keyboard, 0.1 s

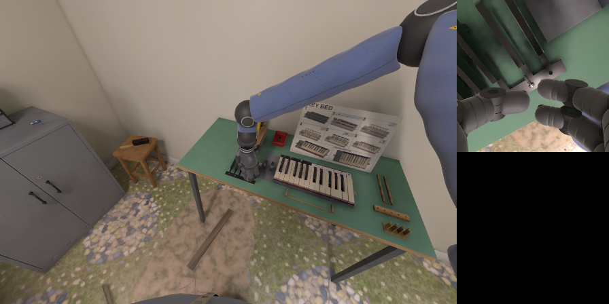R 82 655 536, 5 99 9, 51 5 -86, 6, tips 0 -15 158, 15 14 160, -15 14 160. Base. Camera 704, 0 69 73, 100 1 0

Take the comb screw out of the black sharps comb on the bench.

> a2 f7 q1 x1
